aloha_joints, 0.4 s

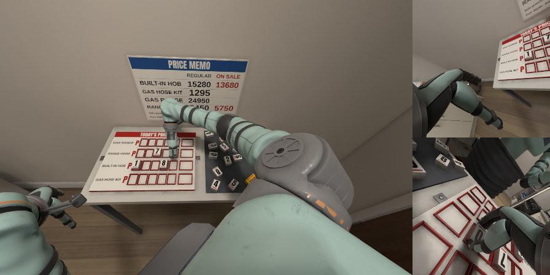R joints 46 39 -37 55 131 -125 -77, 459 -287 30, 0 0 -100, -70 71 0, 36, tips 13 15 105, 18 63 105, 3 64 105. L joints 26 -7 -21 131 57 -164 91, 397 82 218, 0 0 -100, -100 0 0, 81, tips 13 10 103, 18 -89 104, 3 -90 105. Torso joints 306. Base. Head -47 47. Camera 81 -60 632, 42 -50 -76, -73 -69 5
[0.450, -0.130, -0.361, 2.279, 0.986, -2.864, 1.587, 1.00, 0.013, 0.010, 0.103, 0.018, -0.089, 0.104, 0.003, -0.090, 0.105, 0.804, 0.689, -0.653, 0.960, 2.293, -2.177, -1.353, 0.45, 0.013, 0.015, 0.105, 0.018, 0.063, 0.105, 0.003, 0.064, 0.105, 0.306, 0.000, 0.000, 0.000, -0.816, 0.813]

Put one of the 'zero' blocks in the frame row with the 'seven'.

[0.451, -0.129, -0.360, 2.277, 0.986, -2.863, 1.588, 1.00, 0.013, 0.010, 0.103, 0.018, -0.089, 0.104, 0.003, -0.090, 0.105, 0.805, 0.685, -0.653, 0.952, 2.286, -2.174, -1.359, 0.49, 0.013, 0.013, 0.105, 0.018, 0.064, 0.105, 0.003, 0.066, 0.106, 0.306, 0.000, 0.000, 0.000, -0.816, 0.813]
